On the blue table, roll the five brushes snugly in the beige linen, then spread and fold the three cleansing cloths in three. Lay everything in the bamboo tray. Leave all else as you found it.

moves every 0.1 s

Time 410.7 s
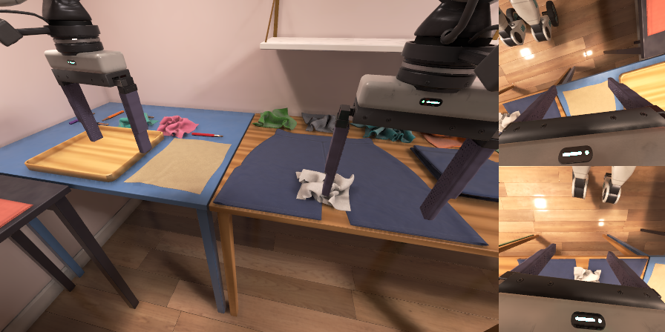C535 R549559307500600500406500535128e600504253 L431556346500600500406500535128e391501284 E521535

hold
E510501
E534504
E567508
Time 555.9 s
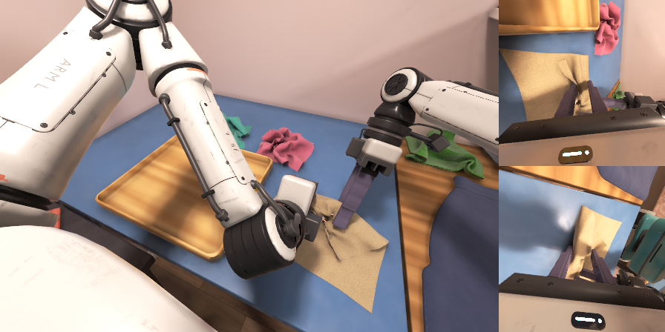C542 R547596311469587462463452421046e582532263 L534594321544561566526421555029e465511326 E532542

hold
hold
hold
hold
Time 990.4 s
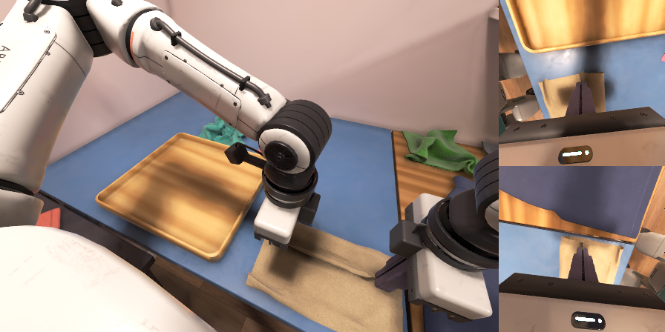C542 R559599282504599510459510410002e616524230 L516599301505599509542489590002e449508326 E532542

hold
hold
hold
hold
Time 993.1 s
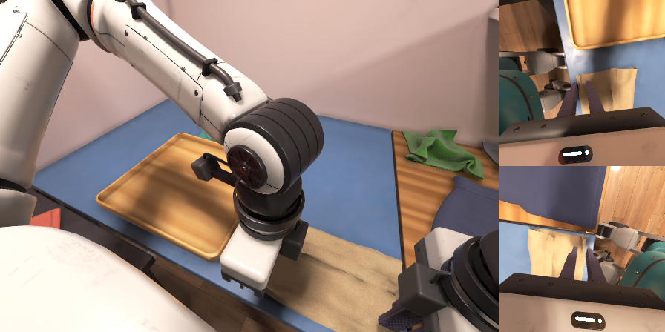C542 R549594262500600500458500409022e615519228 L506594282500600500542500591022e448503324 E532542

R499510496 L497511494
R499511497 L498511496
R499511498 L499510498
R499509499 L500509499
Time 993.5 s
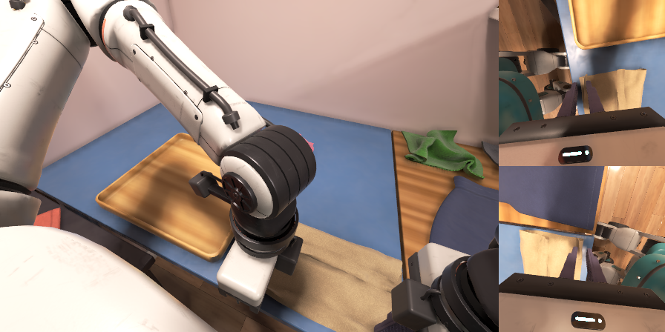C542 R548599260500600500458500409022e616522229 L505599280500600500542500591022e451505325 E532542

R500506500 L500507499
R500504500 L500505500
R500503500
hold
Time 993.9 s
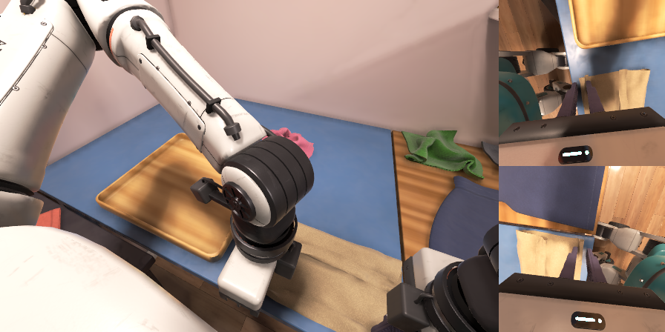C542 R548601260500600500458500409022e616523230 L505601280500600500542500591022e452506325 E532542

hold
R501500501500500500497
R501500501500500500495 L501501502500500500495
R501501502 L501501503
R501501503 L501501503
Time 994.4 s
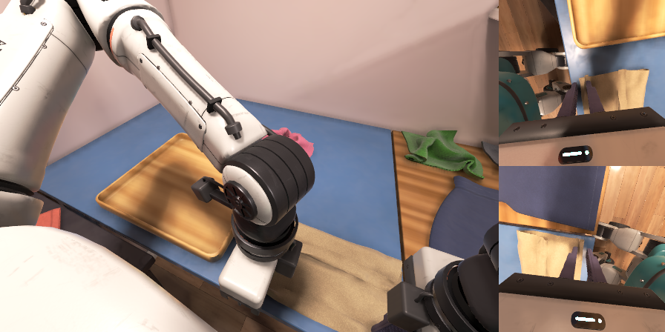C542 R548601261500600500458500409021e616523229 L505601280500600500542500591022e452506325 E532542

R502500504 L501501504
R502500503500500500495 L502501504
R501501502 L501501503500500500495
R501501502500500500497 L501501502
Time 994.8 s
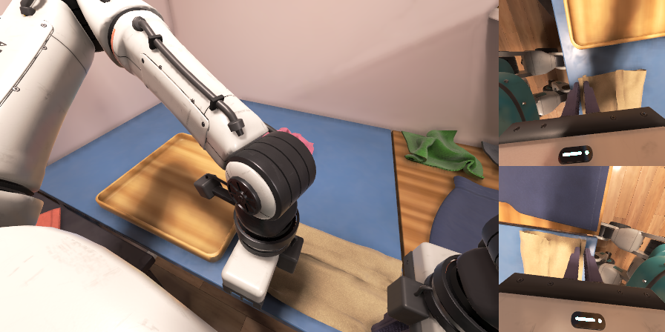C542 R549601262500600500458500409012e616523229 L506601281500600500542500591012e451506326 E532542

L500501501500500500497
R500501501500500500497
L500501501500500500497
R500501500
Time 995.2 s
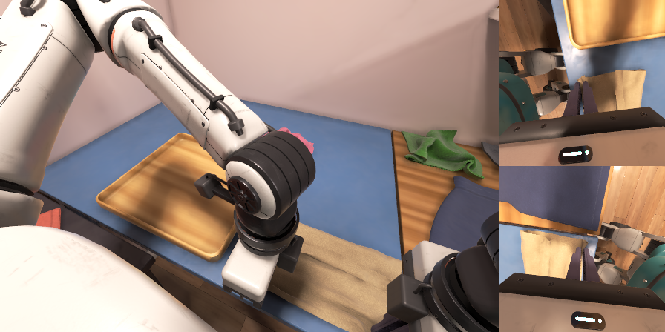C542 R549601262500600500458500409007e616523229 L506601282500600500542500591008e451506326 E532542

hold
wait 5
R501501500500500500497 L500501501500500500497
hold
R500500500
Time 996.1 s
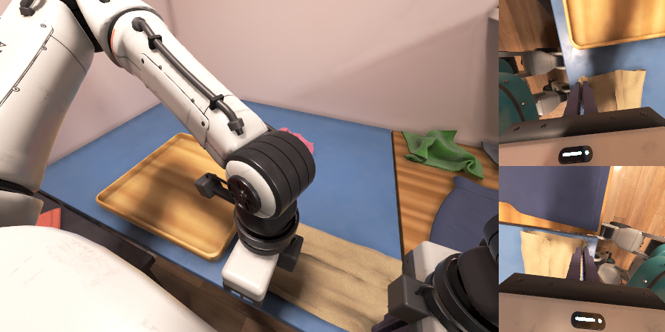C542 R549601262500600501458500409006e616523229 L506601282501600500542500591008e451506326 E532542

R500499500 L500500501
R501499500 L500498501
R501497501 L501496502
R501494502499500500497 L501493502500500500497
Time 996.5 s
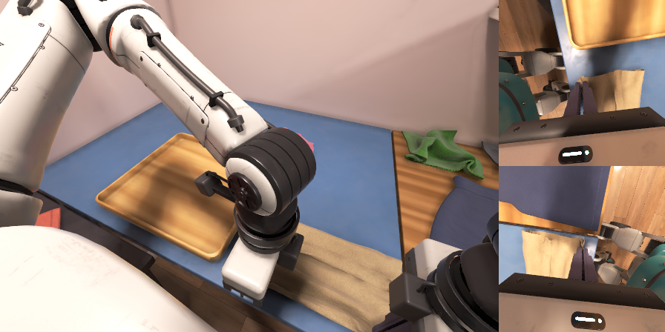C542 R549599263500600500458500409002e616523229 L506600282500600500542500591007e450506326 E532542

R502491503e499492498 L501491502
R502490503 L502490503
R502490503 L502490503e497494497
R501492502 L502492503e498494497
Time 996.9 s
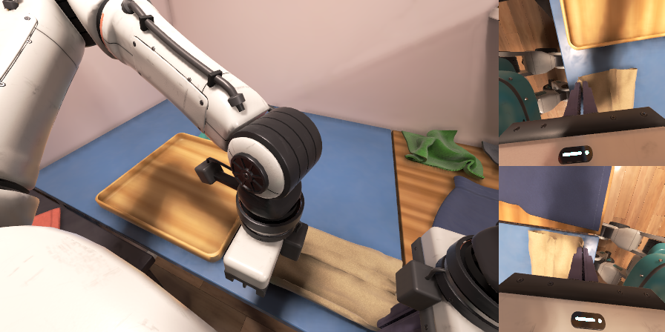C542 R550595264500600500458500409002e616520228 L507595283501600500542500591006e448504325 E532542

R501495501 L501495502
R501498501
L500499500
R500500500
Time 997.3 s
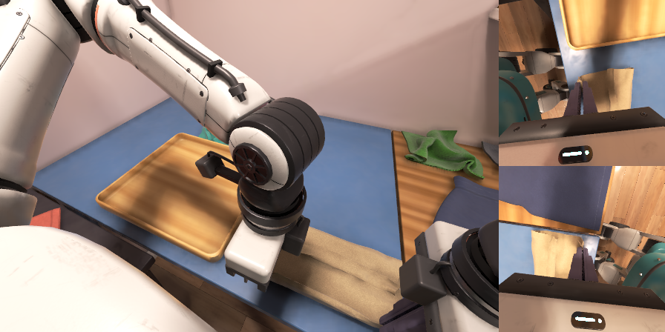C542 R550594264500600500458500409002e616519228 L507594284501600500542500591006e448503324 E532542

hold
R500499500
R500496500 L500497501
R501493501 L501493502500500501500
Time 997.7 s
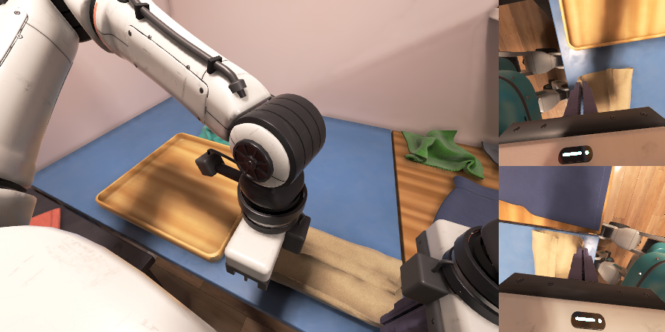C542 R550593264500600500458500409002e616519228 L507593284500600500542500591006e448503324 E532542

R502489503 L503489504499500501500
R503486505 L504486507
R504485508499500500500 L505484510
R506484511 L505484511
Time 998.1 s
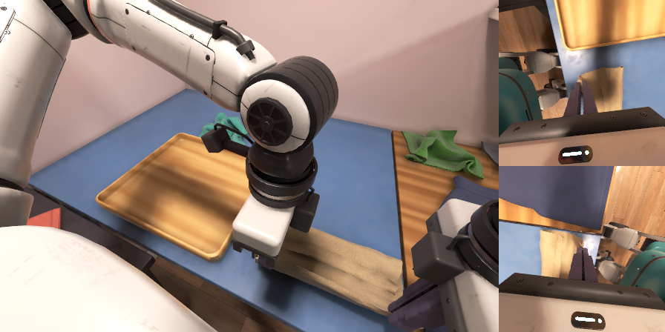C542 R552586267499600499458499409002e615517227 L509587287500600499542501591006e446502324 E532542

R506485513499500501500 L506485513499500501500
R507487514 L507487514
R507490516499500500500 L507490516
R508491517 L508492517499500500500e498499499
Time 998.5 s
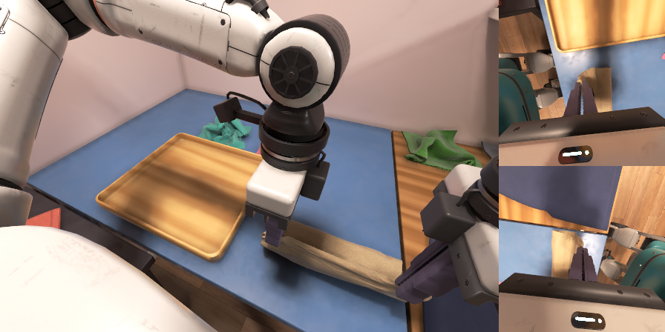C542 R555581274499600497458497409002e615516228 L512581294499600498542503591006e444503324 E532542

R508493518499500500500 L508493518
R509495518 L508495518
R509498519 L509498519500499501500
R509501519500500500500e496499506 L509500519499500501500
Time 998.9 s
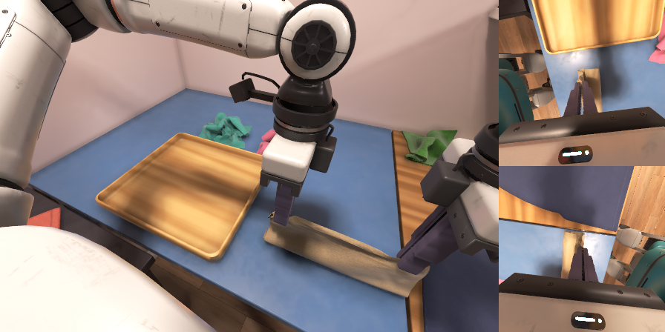C542 R559579282498600496458496409002e613516231 L516579302498600496542504591006e445503324 E532542

R509503518499500500500 L508503519
R508504518 L508505518500500500500
R509507518499500500500 L509507517
R509509517 L508508517499500500500
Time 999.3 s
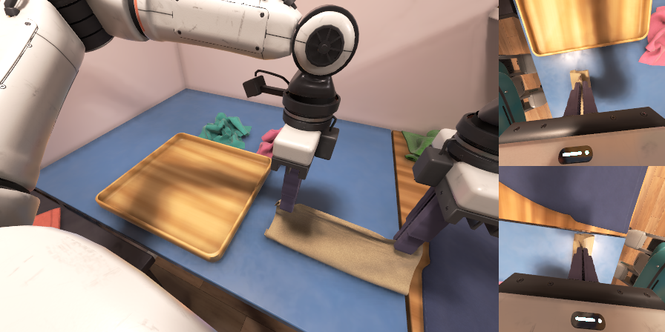C542 R563581290498600494458494409002e611517235 L519582310498600495542505591006e447506326 E532542

R507511515500500501500 L507510516
R506511514500500501500 L506512514499500501500
R505511511 L505512511
R504512509499500500500 L504511509e504503501
